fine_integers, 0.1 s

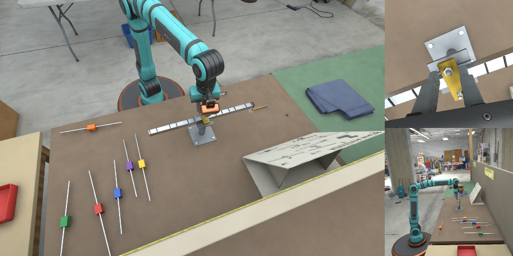R 669 98 179, 0 0 -100, 28 96 0, 29. Camera 1066 -164 788, -46 25 -85, 44 90 3
66870,9801,17895,-4454,-31088,-25,2903

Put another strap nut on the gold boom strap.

67391,11990,18974,604,-31473,-1,3011
